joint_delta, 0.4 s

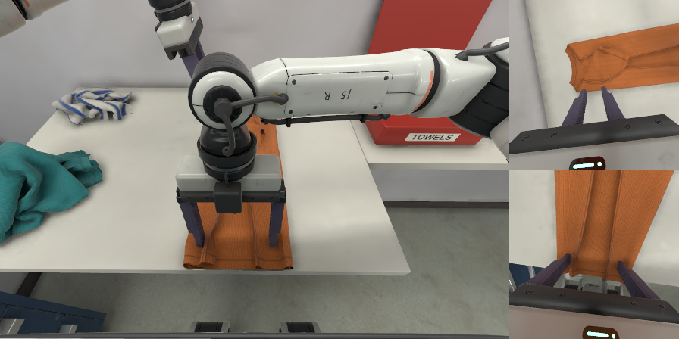R joints 91 9 -88 106 -77 90 -83, 291 32 798, -20 0 -98, 0 -100 0, 115. L joints 103 16 -99 49 113 -88 -57, 608 106 876, 0 -21 -98, -100 -1 0, 36. Torso joints 213. Base. Head 0 52. Camera 145 0 1175, 62 0 -78, 0 -100 0

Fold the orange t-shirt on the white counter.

R507495495551509482552500 L502499501498501497500500 T498 B500500500 E499500
